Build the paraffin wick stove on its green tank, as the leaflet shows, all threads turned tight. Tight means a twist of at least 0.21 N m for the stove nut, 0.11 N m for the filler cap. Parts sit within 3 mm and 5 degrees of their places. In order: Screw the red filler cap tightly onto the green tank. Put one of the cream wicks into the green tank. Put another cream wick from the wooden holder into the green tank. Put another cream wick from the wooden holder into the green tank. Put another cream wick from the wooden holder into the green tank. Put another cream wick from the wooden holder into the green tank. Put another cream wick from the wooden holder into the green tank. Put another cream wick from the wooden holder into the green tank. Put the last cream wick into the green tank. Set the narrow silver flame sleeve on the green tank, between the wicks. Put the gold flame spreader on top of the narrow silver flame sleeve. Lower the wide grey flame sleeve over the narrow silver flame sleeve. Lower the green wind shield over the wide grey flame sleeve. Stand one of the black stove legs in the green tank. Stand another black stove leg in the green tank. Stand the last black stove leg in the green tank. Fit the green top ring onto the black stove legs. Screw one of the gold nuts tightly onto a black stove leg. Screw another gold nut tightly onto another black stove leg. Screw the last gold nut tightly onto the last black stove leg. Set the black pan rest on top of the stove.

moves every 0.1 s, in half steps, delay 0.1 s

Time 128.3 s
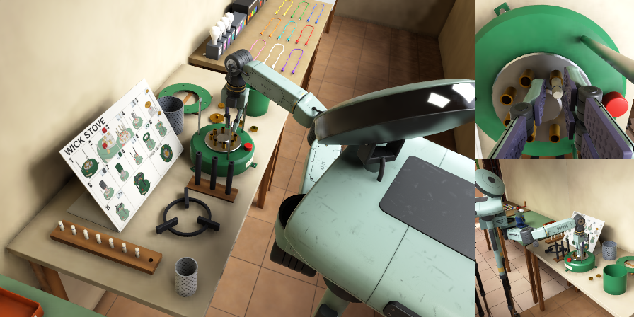C543 R516713520500600500595500469017e579667458

hold
hold
R500484500
R500462500
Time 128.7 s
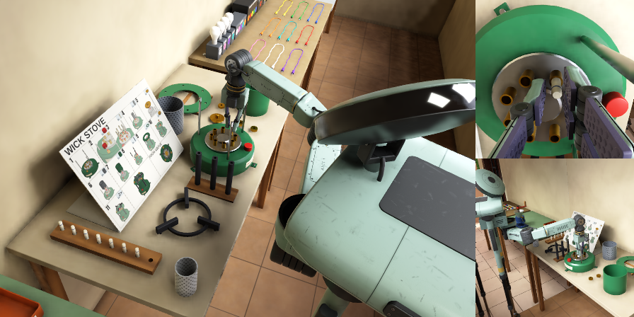C543 R516713520500600500595500469017e579667458

R500426500
R496404498500500500504
R486400482
R473416463
